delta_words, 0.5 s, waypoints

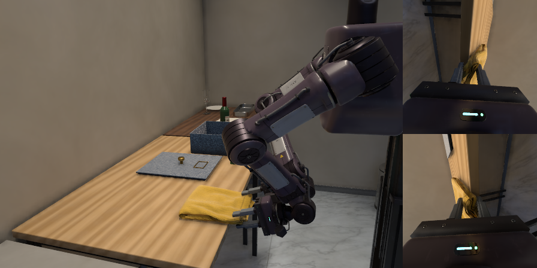R 146 541 1016, -91 31 29, 30 95 -9, 32. L 98 541 873, -90 30 30, -29 -95 9, 30. Base. Camera 1333, -1 27 96, 100 4 0

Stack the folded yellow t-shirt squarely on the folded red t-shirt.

R right 0 tipaway 0 close 18 L away 1 tipaway 0 close 21 B500500500
